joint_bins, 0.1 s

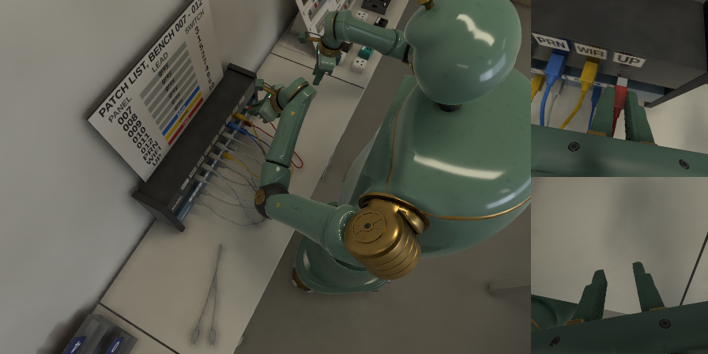R joints 16 46 -12 129 105 -137 66, 376 -298 156, 16 8 -98, 42 -91 0, 33. L joints 52 -3 -71 94 43 -122 112, 494 -74 174, 70 1 -71, 1 -100 -1, 14. Torso joints 374. Base. Camera 165 437 998, 21 -35 -91, -88 -47 -2

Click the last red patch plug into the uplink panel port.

129 128 128 128 129 128 129 76 132 129 126 126 131 130 129 0 127 128 128 128
